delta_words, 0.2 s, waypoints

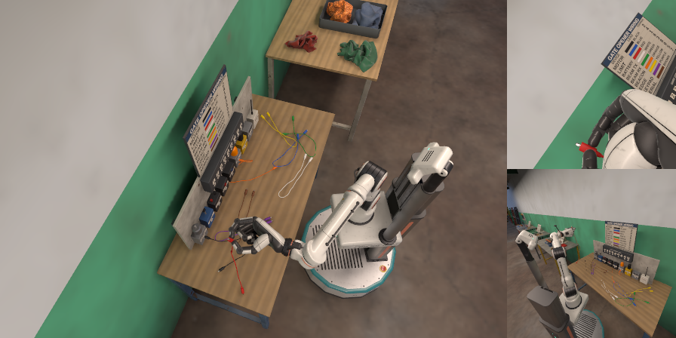R -148 1198 398, -95 0 -31, -31 0 95, 0, tips 25 51 155, 26 79 157, 9 64 89, -14 61 79, -31 59 72. Base. Camera 1819, -5 87 50, 100 5 0

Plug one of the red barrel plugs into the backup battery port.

R right 1 up 1 tipaway 0 open 1t500504498i501493496m500499500r500500500l501500501 B499500500
